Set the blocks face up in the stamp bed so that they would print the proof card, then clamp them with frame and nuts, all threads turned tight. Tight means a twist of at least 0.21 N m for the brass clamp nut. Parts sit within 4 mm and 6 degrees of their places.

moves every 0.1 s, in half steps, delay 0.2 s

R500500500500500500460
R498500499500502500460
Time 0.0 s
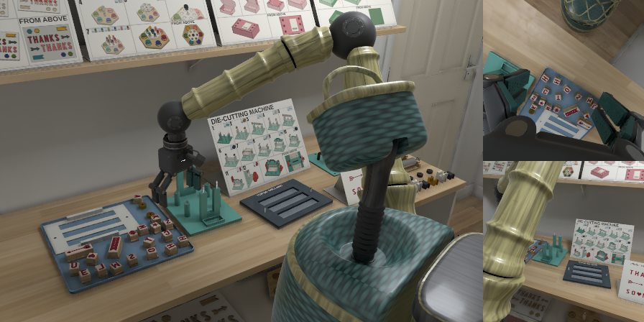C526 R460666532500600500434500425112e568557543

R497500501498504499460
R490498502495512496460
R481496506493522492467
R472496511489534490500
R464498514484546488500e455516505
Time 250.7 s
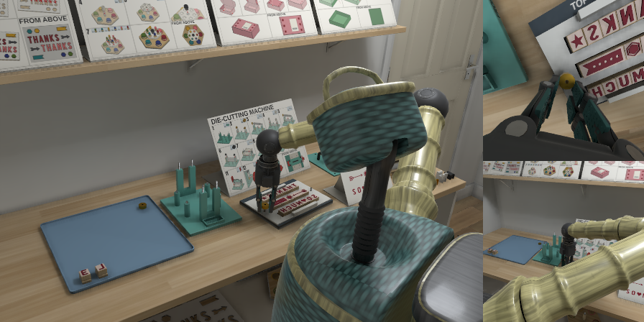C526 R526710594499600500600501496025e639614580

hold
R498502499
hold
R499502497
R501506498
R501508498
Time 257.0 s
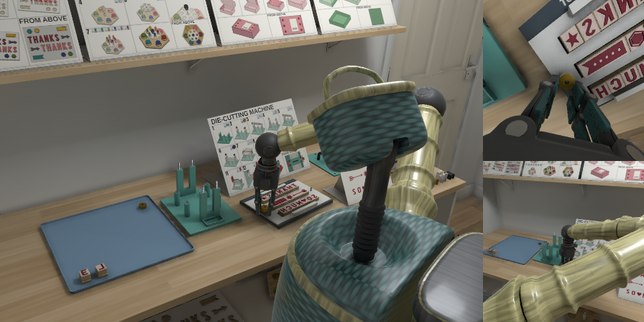C526 R525713594499600500597501477026e637613581

R488500512500604500500e469468496
R490500515500606500500e472468493
R495500515501602498500e473468491
R497500514503586499500e478470491
R499500511503562499510e483478494
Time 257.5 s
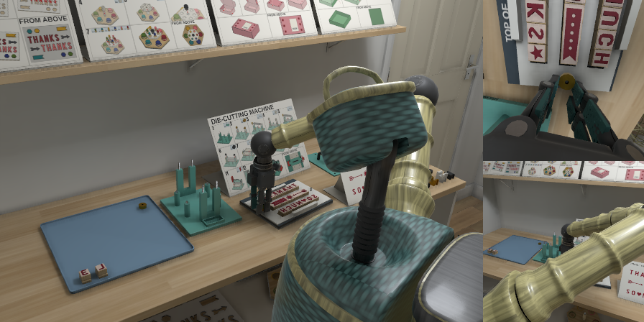C526 R521713597500600500537500407025e629604579

R501500503500512500507
R501500494500460500500
R503500486502424501500e517522506
R504498482502404501500e521530508
R506498483500396500500e527534509
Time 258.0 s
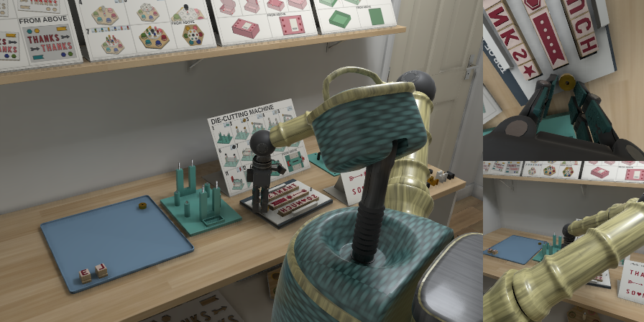C526 R521713599500600500508500400033e627601579

R510500485500396500500e528534507
R512500488500396500500e530536506
R513498491500400500500e530534503
R512500493500414500500e523528502
R509500495500438500490e517520502
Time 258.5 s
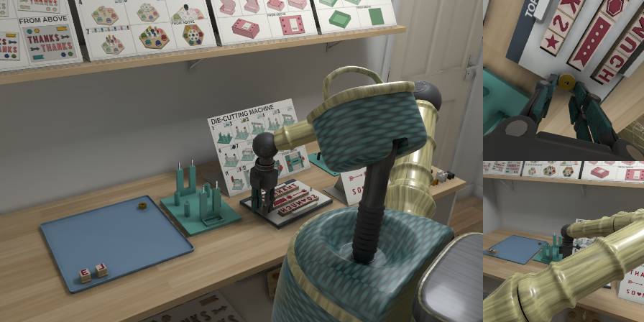C526 R524713595500600500586500448032e634610580

R501500498500490500500e502502501
R493500501500542500500e487486498
R487498505500576500500
R485498508501596498500e470470499
R486498511501602498495e470470499
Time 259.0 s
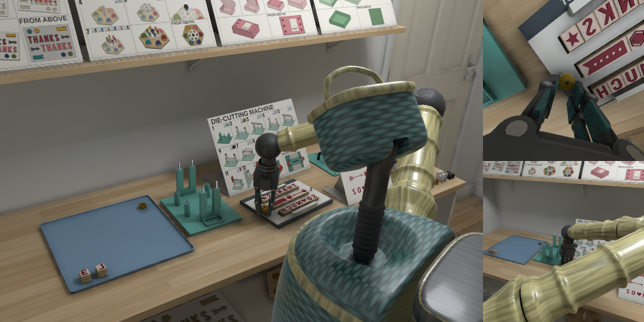C526 R525713594499600500597501477026e637613581

R487498514502606501500e471466495
R492498516502604501500e473464491
R495498515501600498500e473466491
R497498514501588498500e478470491
R499498511503568499500e482474491
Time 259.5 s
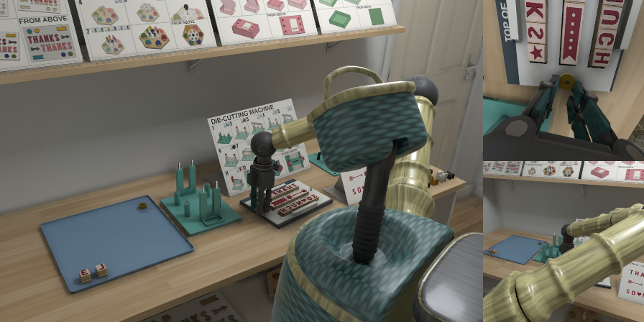C526 R521713597499600500538500407025e629605580

R502498505503538499500
hold
hold
R500498496501472498510
R501498489501444498507
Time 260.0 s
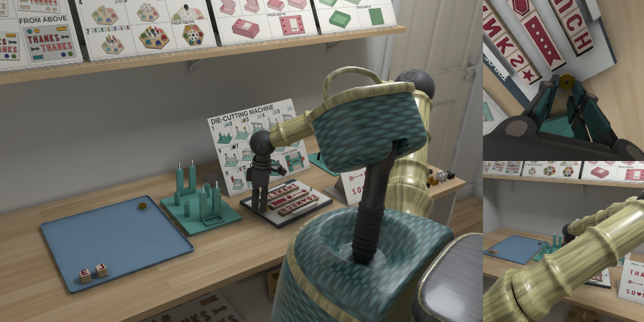C526 R521713600500600500487500401025e626600578

R503498486500420500500e521528508
R505500485500404500500e531538510
R508500484500398500500e529536510
R510500485500396500500e528532507
R511498487500396500500e529532505
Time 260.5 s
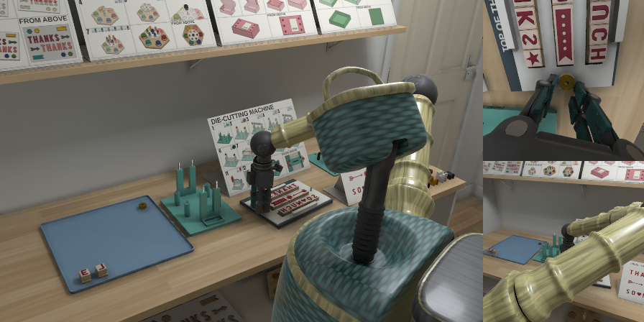C526 R522713597500600500542500409032e630605579

R513500491500400500500e530534503
R512500495500414500500e526528502
R511500496500438500490
R501498498500490500500
R491498500500540500500
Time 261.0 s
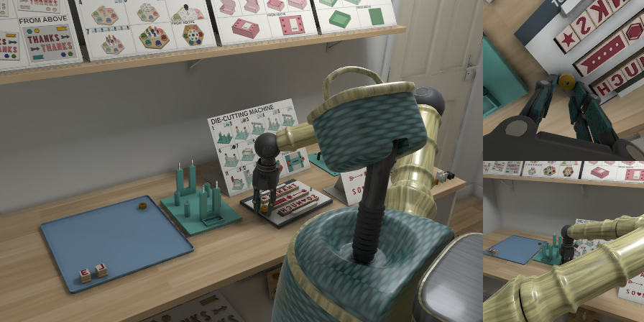C526 R525713595500600500598500480032e637614581

R488500503500576500500e476476499
R484500506500598500500e472472498
R487500509500606500495e469468496
R488500512500604500500e471468495
R491500514501602498500e471468495
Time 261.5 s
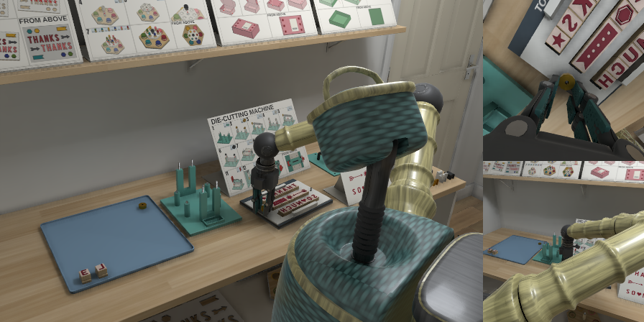C526 R523713595500600500583500444025e634610580

R493500514501600498500e472468493
R497498514500586500500e478470491
R499498511502562501510e486478493
R499498502503510499507e496496498
R499498493501458498500
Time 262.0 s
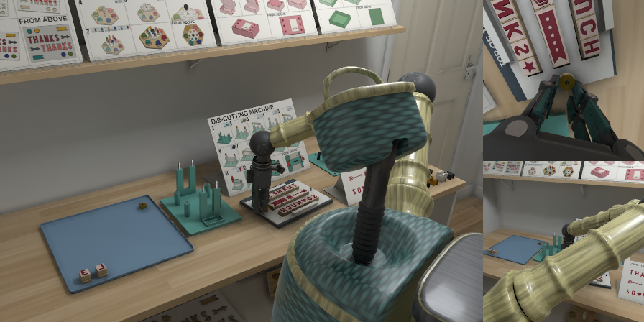C526 R521713599500600500504500400025e627602579

R503500486500424500500
R506500483500404500500e527532509
R508500484500396500500e531538510
R509500486500396500500e530536508
R511498487500396500500e529534505
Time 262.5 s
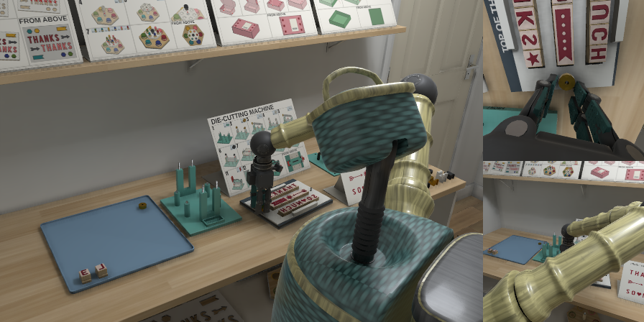C526 R522713597500600500542500409032e630605579

R514498489500400500500e530532503
R512498493500414500500e526528502
R511500496500438500490
R500500500500490500500
R493498501500540500500
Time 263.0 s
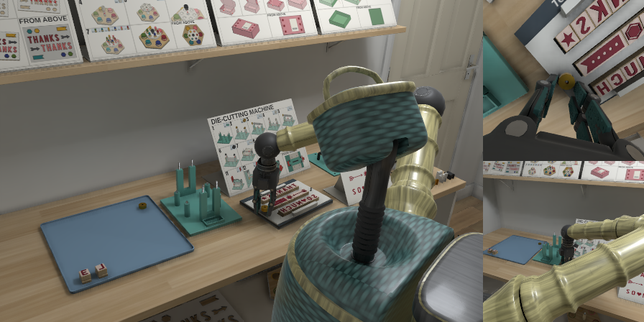C526 R525713594500600500598500480032e637614581

R488500503500576500500e476476499
R484500506500596500500e471470499
R486500511500602500495e470468497
R488500512500604500500e471468495
R491500514501604498500e472468493
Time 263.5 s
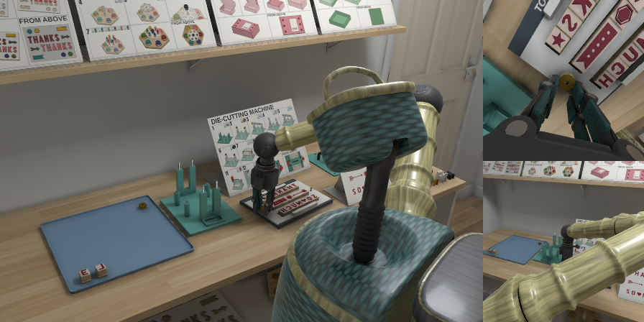C526 R523713595500600500583500444025e634610581

R495500515501600498500e475468492
R497498514503586499500e479472492
R499498511503566499500
R499498506500536500500
hold
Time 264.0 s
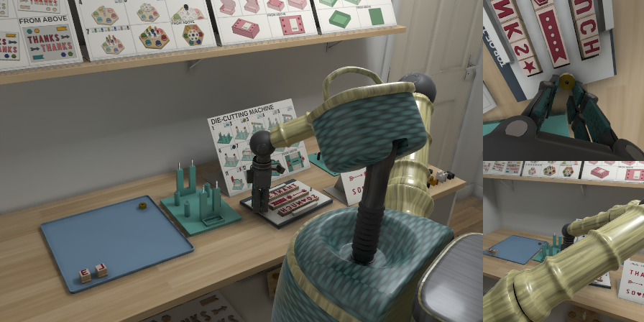C526 R521713599500600500504500400025e627602579

R500498500503502499500
hold
hold
R500498496500472500510
R500498491500444500507e513520506
